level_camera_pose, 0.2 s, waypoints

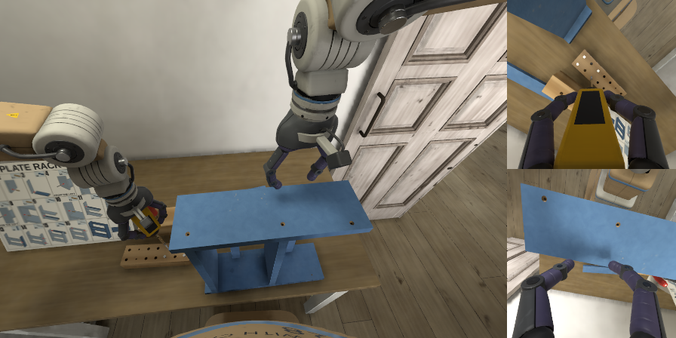R 79 302 243, 0 100 0, -96 0 -28, 52, tips 0 -35 146, 0 34 147. L -269 505 242, 1 100 -1, -64 0 -77, 35, tips 0 25 145, 0 -26 146. Base. Camera 706, 0 75 66, 100 0 0
R520575311500600500404500472052t500500500i500500500 L433626310501600499436500423035t500500500i500500500 B500500500

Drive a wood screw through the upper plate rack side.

L433625310501600499436500423020t500462480i500552467 B500499500
